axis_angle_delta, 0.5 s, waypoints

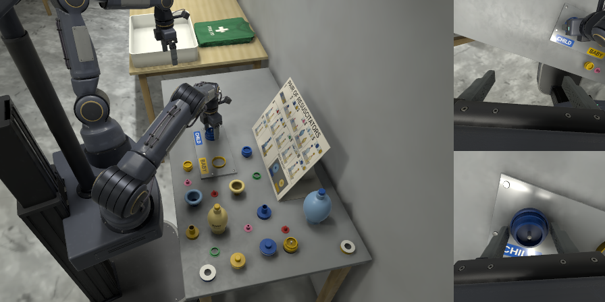R 493 210 756, 0 0 -100, 17 -99 0, 67. L 401 382 1073, 0 0 -100, 0 -100 0, 110. Base. Camera 94 -796 1749, 30 63 -72, 90 -44 -1

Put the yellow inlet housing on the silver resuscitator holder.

right position: 0.0 -1.1 5.3; rotation: 0.80 -0.60 0.01 0.1
left position: 0.0 0.0 0.0; rotation: 0.95 0.31 0.05 0.1
base: 0.0 0.0 0.0
